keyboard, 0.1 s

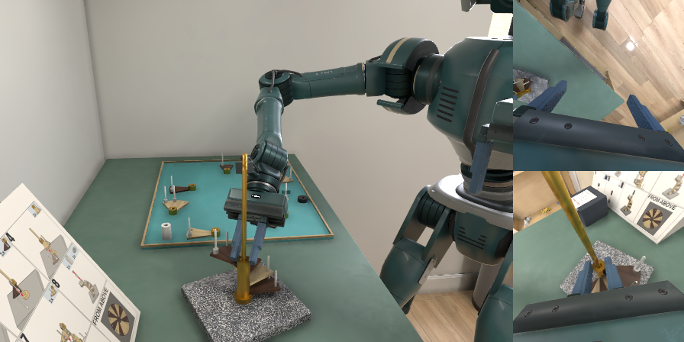R -14 393 583, -22 61 -77, -96 0 27, 23. L 353 212 453, 0 100 0, 63 0 -78, 110. Base. Camera 504, 1 37 93, 100 -2 0

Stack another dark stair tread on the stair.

R> z12
